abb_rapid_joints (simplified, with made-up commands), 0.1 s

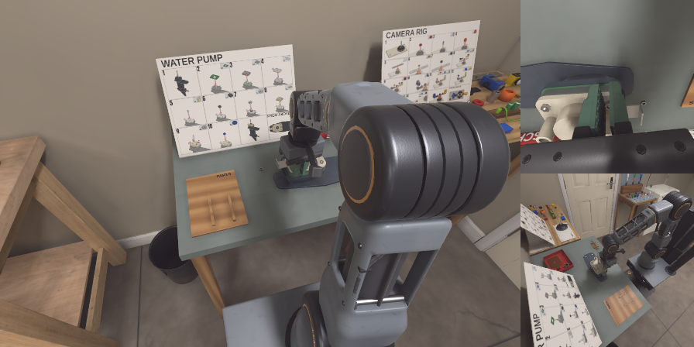R joints 10 6 116 0 58 -16, 430 -62 99, 0 0 -100, -11 99 0, 9. Torso joints 424. Base. Head -14 49. Camera 16 147 590, 64 -16 -75, -25 -97 0
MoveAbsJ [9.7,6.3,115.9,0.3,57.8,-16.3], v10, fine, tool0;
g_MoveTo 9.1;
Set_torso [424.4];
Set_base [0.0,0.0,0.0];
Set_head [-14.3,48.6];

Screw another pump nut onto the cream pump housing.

MoveAbsJ [9.5,6.4,115.8,0.3,57.8,-13.0], v10, fine, tool0;
g_MoveTo 0.1;
